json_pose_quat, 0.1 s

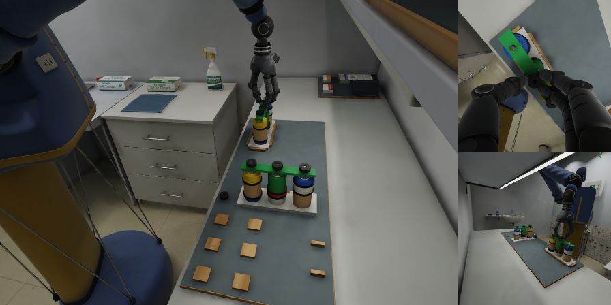R 814 56 172, -1 0 -100, 47 -88 0, 18, tips 0 -24 176, 15 17 178, -15 17 177. Camera 561 -896 600, 9 82 -56, 98 -16 -8
{"arm": {"position": [0.814, 0.056, 0.172], "rotation": [0.000, 0.970, 0.243, -0.003], "gripper": 0.018, "thumb": [0.000, -0.024, 0.176], "index": [0.015, 0.017, 0.178], "middle": [-0.015, 0.017, 0.177]}}

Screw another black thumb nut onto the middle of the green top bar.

{"arm": {"position": [0.815, 0.056, 0.168], "rotation": [0.003, 0.974, 0.226, 0.000], "gripper": 0.004, "thumb": [0.000, -0.008, 0.170], "index": [0.015, 0.004, 0.173], "middle": [-0.015, 0.005, 0.173]}}
